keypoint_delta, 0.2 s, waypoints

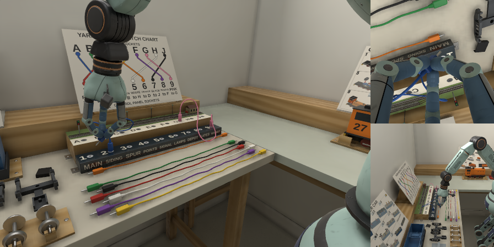R -197 203 499, -18 98 7, -97 -19 17, 6, tips 0 -12 146, 6 3 145, -12 8 146. Base. Camera 326, 1 33 94, 100 -4 0

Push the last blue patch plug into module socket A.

R480481498510498525520502519t499507497i501500500m507490495 B500500500
